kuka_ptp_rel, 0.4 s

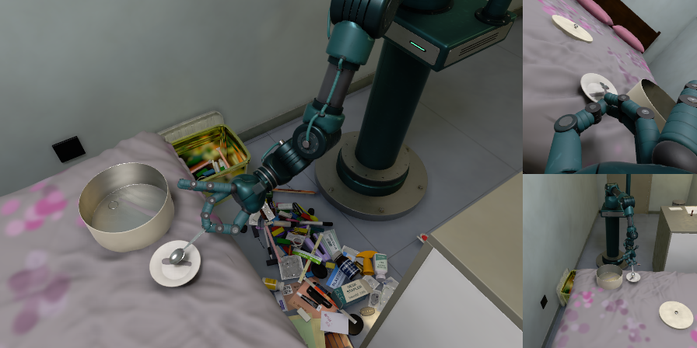R joints -23 85 74 29 -55 82, 846 227 627, 98 11 -18, 19 -80 57, 0, tips 0 -9 139, 35 103 129, 12 -1 142, -12 1 141, -35 103 129. Camera 997 675 1346, -35 -54 -77, -84 54 0

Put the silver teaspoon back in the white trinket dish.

PTP_REL {A1 -0.04, A2 4.15, A3 -4.62, A4 0.87, A5 -0.67, A6 0.42}
